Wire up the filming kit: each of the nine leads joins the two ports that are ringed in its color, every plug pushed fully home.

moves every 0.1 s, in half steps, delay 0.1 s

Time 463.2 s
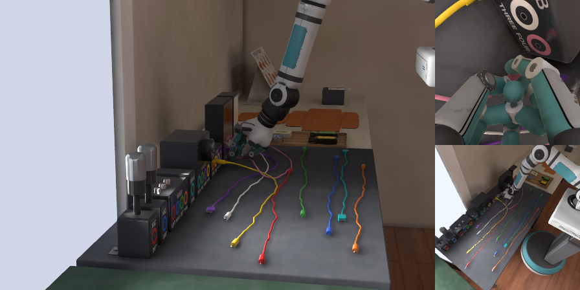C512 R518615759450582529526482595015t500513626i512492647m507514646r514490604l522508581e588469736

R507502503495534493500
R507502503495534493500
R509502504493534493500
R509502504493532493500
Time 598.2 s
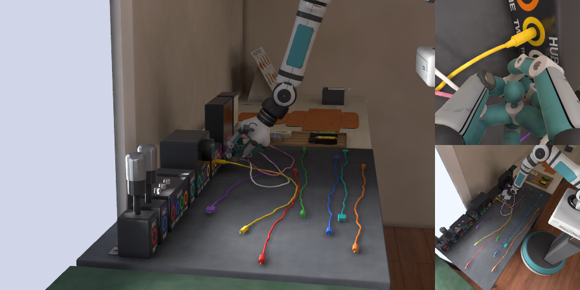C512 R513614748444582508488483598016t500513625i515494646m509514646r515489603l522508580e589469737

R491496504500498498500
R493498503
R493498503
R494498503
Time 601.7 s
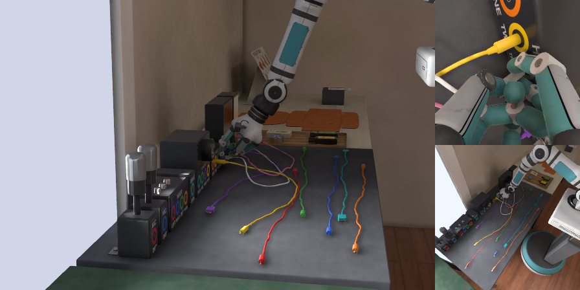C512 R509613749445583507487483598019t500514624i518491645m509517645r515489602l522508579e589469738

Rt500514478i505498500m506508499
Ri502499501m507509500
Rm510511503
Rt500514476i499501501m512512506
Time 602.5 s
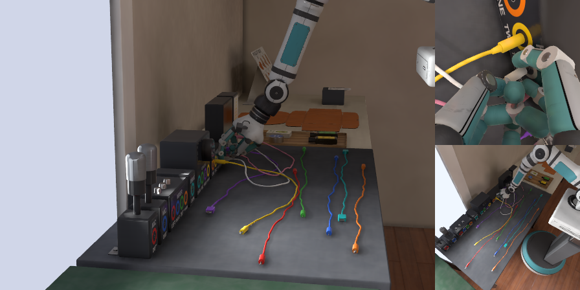C512 R510613749445583507487483598025t500515624i525489646m513524645r515489602l522508579e589469737

R496498503m507499504
R506498499499500496500m507499503
R517498495499502492500t500513477m506501501
R525500493498504490500t500513476m503502498
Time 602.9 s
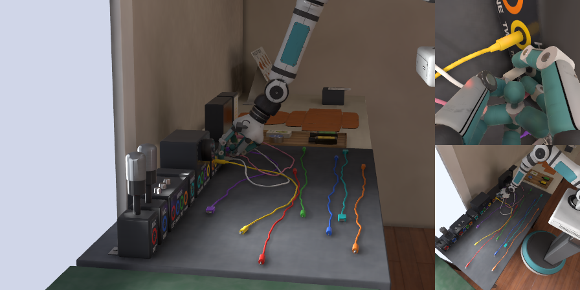C512 R511613749446584508488483598025t500515624i524489646m517522649r515489602l522508579e589468737

R529502494498504490500m498502497
R524506497498504490500i500501500m497500498
R518508499498504490500i501502500m498499500
R510506498
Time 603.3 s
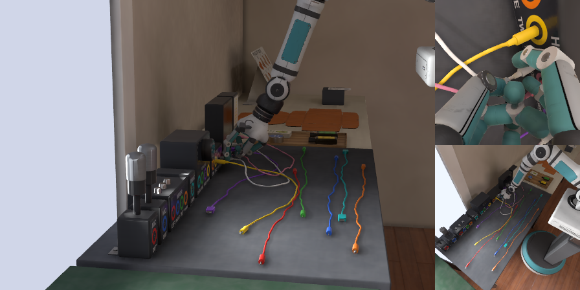C512 R516614748452588508490485598025t500514623i524490646m516523646r515488602l523508579e589467736

hold
Ri500501500m500499500
hold
Ri490504500m494491500
hold
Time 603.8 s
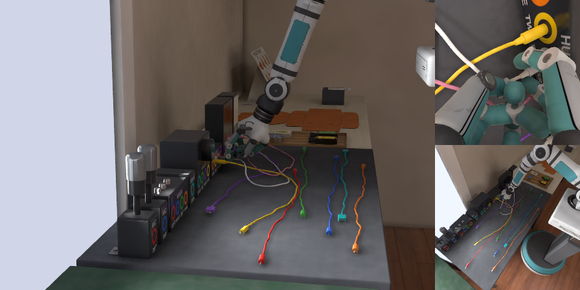C512 R517615748454588508490486599024t500514623i525492646m515522647r515488602l523508579e589467736

Ri490503500m494492500
Ri490503499m494491499
Ri489504498m493490498
Ri490503497m494491497
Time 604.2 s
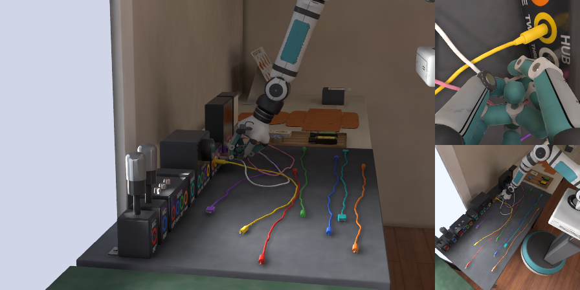C512 R516615748454588508490486599015t500515624i511496647m507510647r515488602l523508579e589467736

Ri492503497
Ri491504496m495492495
Ri488506493m494488493
Ri486508491m493485491
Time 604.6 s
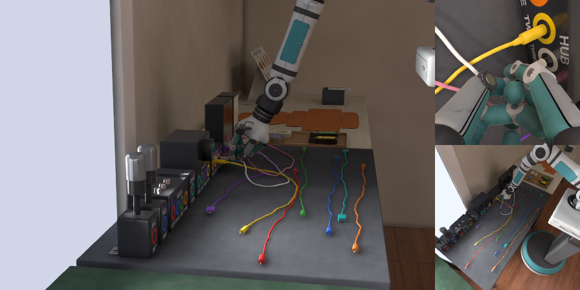C512 R516615748454588508490486599011t500515623i505496645m502507645r516488601l523508579e589467736

Ri494505496m497490495
Ri499504499m500495498
Ri500503499m501497499
Rt500513477
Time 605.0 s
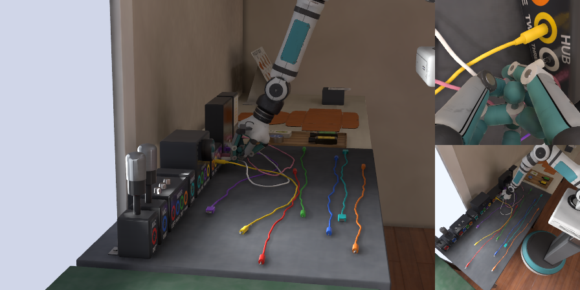C512 R517615748454588508490486599011t500515623i505496646m502506646r516488601l523508579e589467736

Rm500495498
Ri497506497m500492496
R500498502i495509495m499490494
R496498503i496507496m499489493
R494496503i498504498m500494497
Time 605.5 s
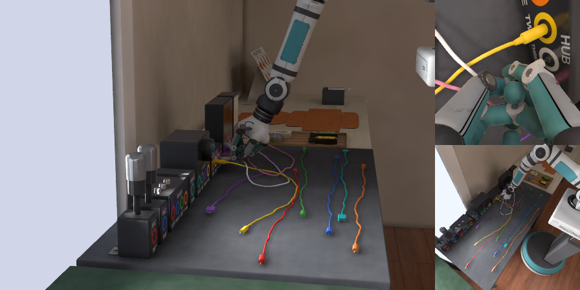C512 R516615748454588508490486599011t500515623i505496645m503506645r516488601l523508579e589467736

R494496503i499503499m500495498
Ri499506499m501493498
Ri499506499m502491498
Ri499505499m502489497
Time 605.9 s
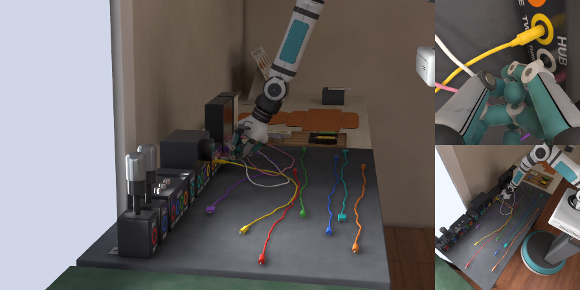C512 R516615748454588508490486599011t500515623i505495645m502506645r516488601l523508578e589467736

Ri499508499m502488496
Ri499512498m503487494
R502498502i498511497m503486492
R504496501i498515495
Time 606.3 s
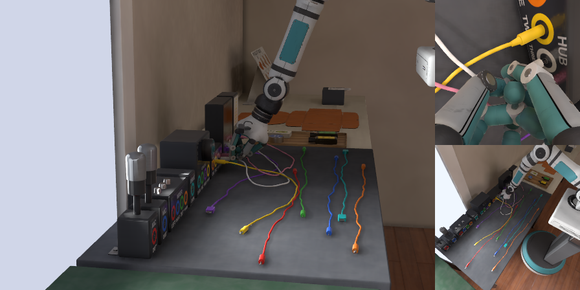C512 R516615748454588508490486599011t500515623i505495645m503505645r516488601l523508578e589467736

Ri498513496m503485492
R502496502i498510497m502484491
R498496502i497511496m502484490
R496496503i496513495m501483490
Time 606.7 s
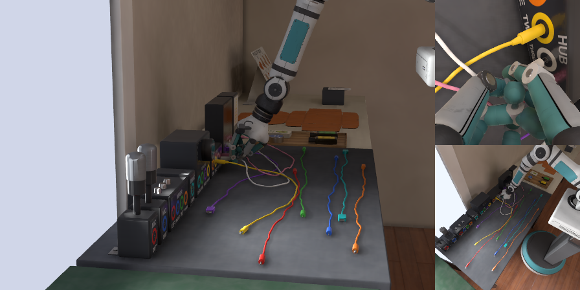C512 R516614748454588508490486599011t500515622i505496645m503505644r516488601l523508578e589467736

R496496503i496516494
Ri496517494m501483492
Ri495518494
hold
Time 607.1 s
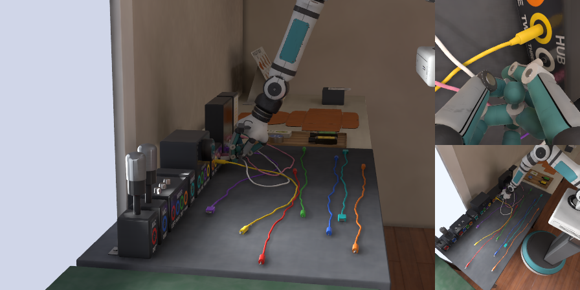C512 R516614748454588508490486599010t500515623i504496644m503503643r516488601l523508578e589467736

hold
R496500503
R496502503
R493502503
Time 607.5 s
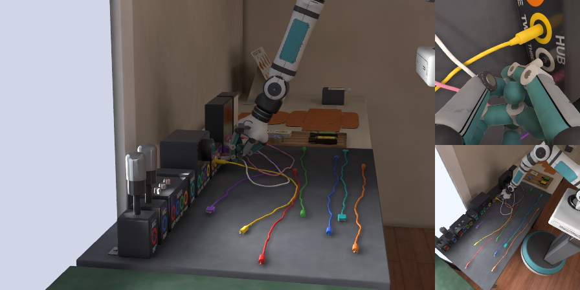C512 R516614748454588508490486599010t500515622i504496645m502504644r516488601l523508578e589467736

R491500504
R486498503
R484496503
hold
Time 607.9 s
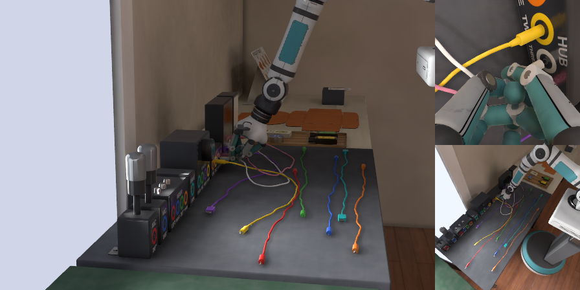C512 R515615748454589508490486599010t500515623i503496645m502504644r516488601l523508578e589468736

Ri502505499m502500501
Ri503507498m503500501
R491494504i505509498m505499501
Ri502507499m502496499
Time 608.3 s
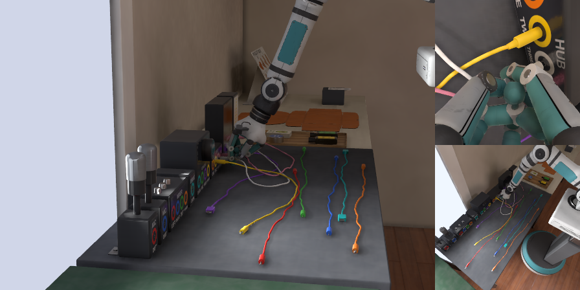C512 R514615748454588508490486599012t500515622i504495644m502506645r516488600l523508578e588469736

Ri500504500m501496499
R496494503i500503501m500496499
R493494503
R489494504
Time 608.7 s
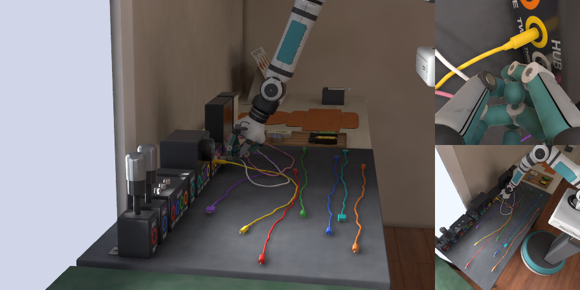C512 R513615748454589508490486599012t500515622i504495644m502507646r516488600l523508578e588469736

R487494505i500504500
R485492505m502494497
R482492503i503506501m503491496
R484494503i507511502m504488494
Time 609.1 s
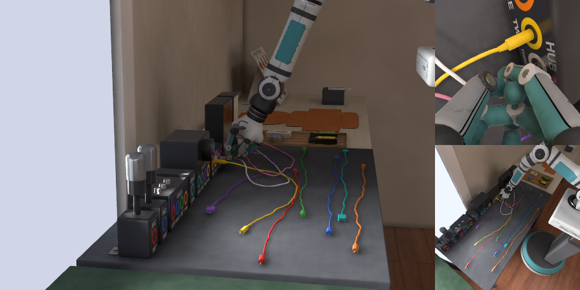C512 R512614749454589508490486599013t500516622i500493642m501507645r516488600l523508578e588469736

R487494505i511513503m505485493
Ri514513504m506483492
Ri516512506m505482492
Ri518511506m504481491
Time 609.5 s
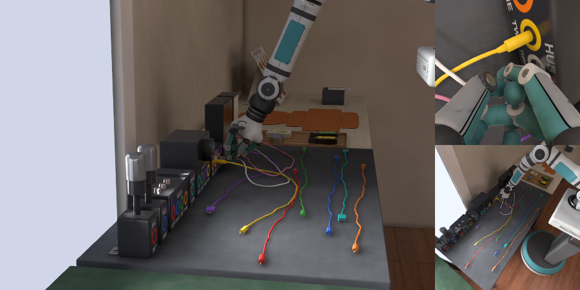C512 R512615749455589508490486599012t500515621i500493642m502506644r516488600l523508578e588469736

Ri520511507m503480491
R483492505
R479492506
R475492507
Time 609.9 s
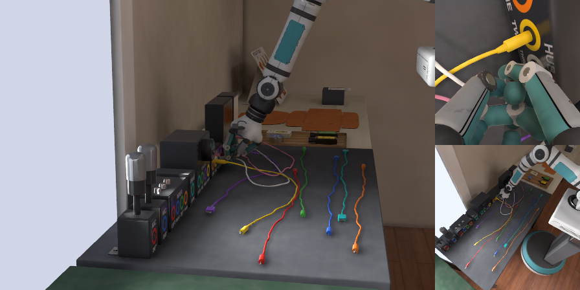C512 R511615749455589508490486599011t500515622i502492643m502504644r516488600l523508578e588470736

R475492507
Rt500517470i503512501m501499500
Rt500517469i503516500m502499499
Ri503516500m504497499
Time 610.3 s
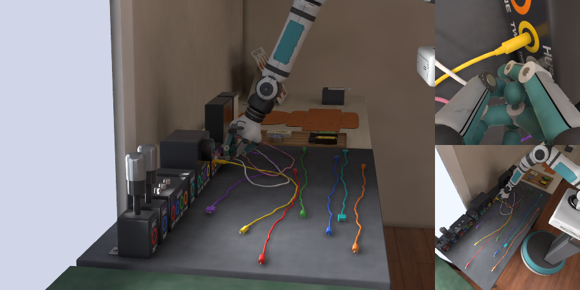C512 R510614749455589508490486599014t500517621i500493643m501507645r516488600l523508577e588470736

R483492507500502502500t500516470i507515502m505492497
Ri510514503m507488496
Ri514513504m508484495
hold
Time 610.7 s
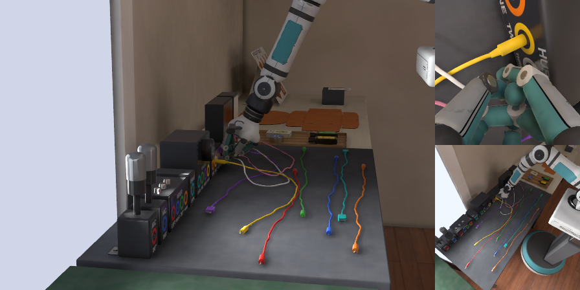C512 R510615749455589508491486599014t500518621i499493643m501508645r516489599l523508577e588470736

R487492505i508508502m502493499
R493490503i512513502m502490497
R496490503i514512503m503486495
R502490502i517512505m504483492
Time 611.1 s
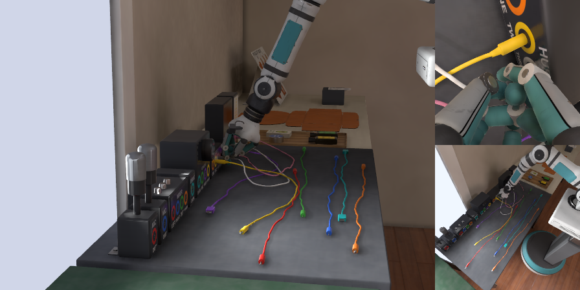C512 R510615749455589508491486599014t500518621i500493642m502508646r516489599l523508577e588470736

R504490501i518511507m503480490
Ri516512507m502478487
hold
hold
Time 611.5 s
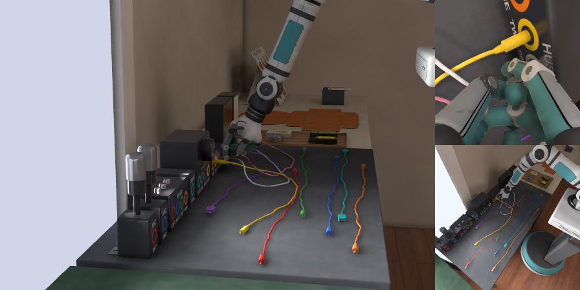C512 R511615749455589508491486599014t500518621i514493650m505505645r516489599l523508577e588469736

hold
Ri508497501m506508501
Ri510497500
Ri510497500m506508501
Ri508498500m508507500
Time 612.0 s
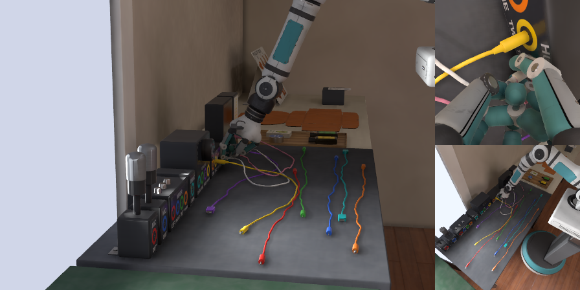C512 R511614749455589508491486599018t500518621i520492650m506510645r516489599l523508577e588469736

Ri500500501m510505499
Ri496501500m511505499
Ri492502500m511505499
R502498502i495502499m510506498
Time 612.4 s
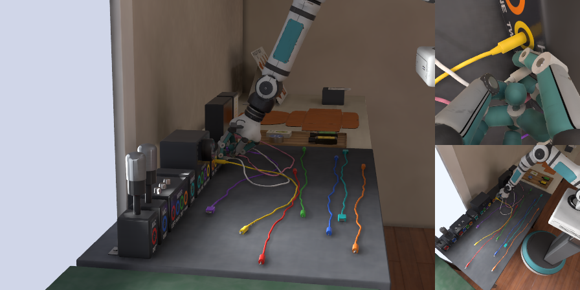C512 R511614749454589508491486599025t500518621i523491651m515518644r517488599l523508577e588469736

Ri498501499m509508500
Ri501500500m507509503
Rm503507505
Rm497502504
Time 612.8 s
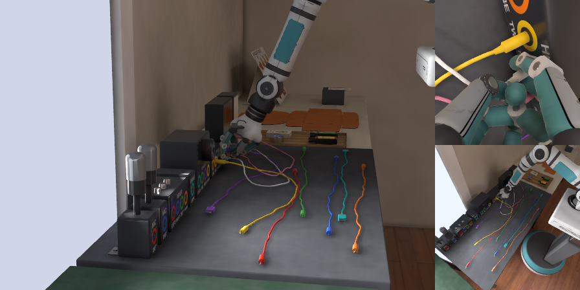C512 R511614749454589509491486599028t500519620i519492650m518520642r517488599l523508576e588469736

R499494504m493498502
R509484502500500502500m493495501
R522474500501500504500m496495501
R531472502502500512500i501501500m502499501
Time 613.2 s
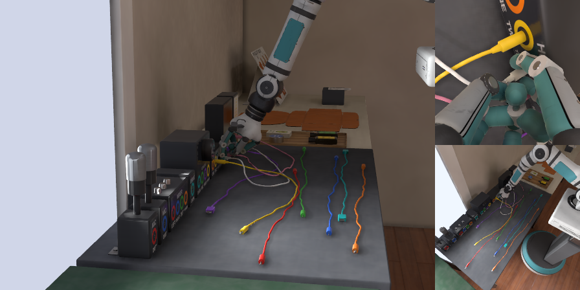C512 R512612749453588509491485599025t500519620i521491651m511519646r517488599l523508576e590466736

R532478508504500520500i500501500m504501500
R530486510504500524500i502500498m504503500
R526488509505500526500i504499498m503503500
R522492508504500522500i505499499
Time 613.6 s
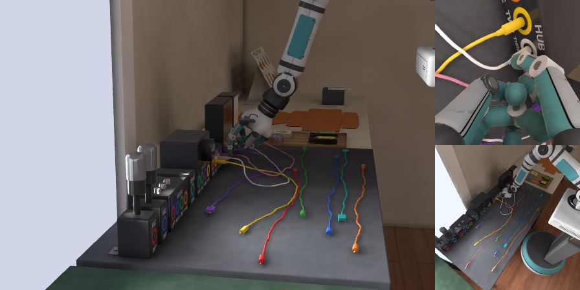C512 R517608750443581511493482598026t500519620i521492650m514519646r517488599l523508576e591462737

R518492507503500516500i503500498
hold
R504498501501500504500
hold
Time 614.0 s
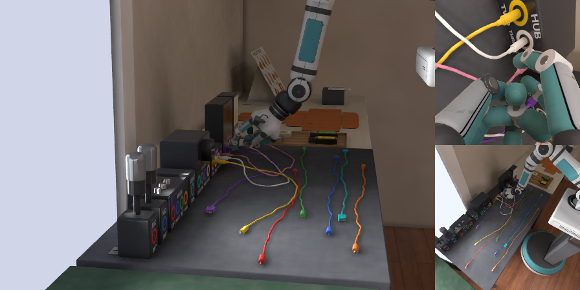C512 R520606751434574513495479598028t500519620i524492647m515521646r517488598l523508576e592463738

hold
R504496489500494500500
R507496474500486500500i501500500
R512496455500478498500
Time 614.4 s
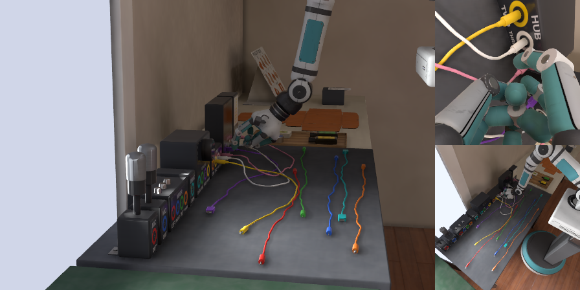C512 R520606749433573511492479597028t500519619i525492647m516521646r517488598l523508576e592462737

R515496438500472498500
R515494428498466500500
R516494424498464500500
R514496422500462498500
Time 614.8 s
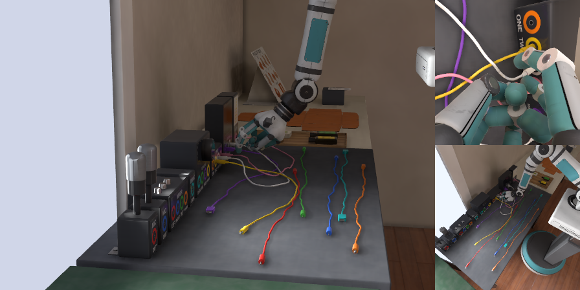C512 R523606737433574498474479594028t500520619i525492647m516521646r517488598l523508576e592461735

R513496420500462498500
R510496423500462498500
R504496424500462498500
R498498425500464500500
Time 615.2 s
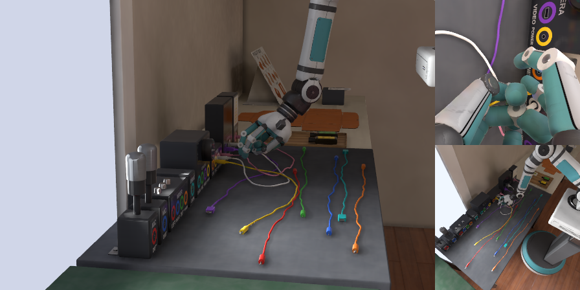C512 R525605717438575478446479582028t500520619i525492647m516521646r517488598l523508576e592460729

R492498426498464500500
R486498425498462498500
R480500426500462498500
R476500427500462500500
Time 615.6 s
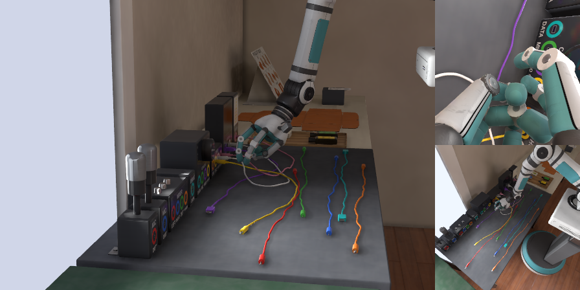C512 R523605700447575461426480564029t500520619i525492647m516521646r517488598l523508576e590462723

R472502428500462500500
R464502427500464500500
R460502428500464498500
R458502429500462498500
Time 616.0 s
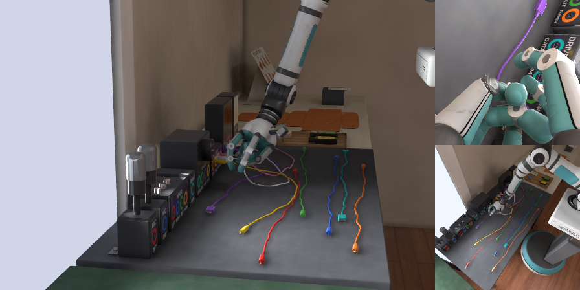C512 R515606683459576449411480541029t500520619i525492647m516521646r517488598l523508576e588469718

R458502429502462500500
R459502433502464500500
R464502438500468500500
R473502454500476500500
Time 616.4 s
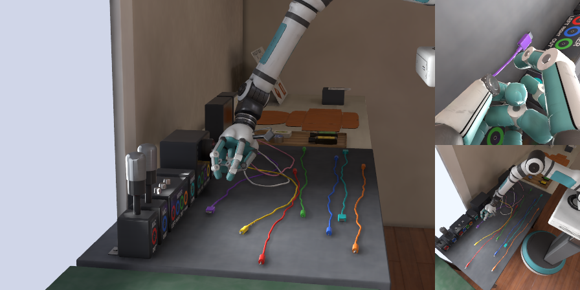C512 R507607669474577441404481518029t500520618i525492647m516521646r517488598l523508576e585477714

R484500468500484502500
R493496485
R500498498498498500500
R502496502
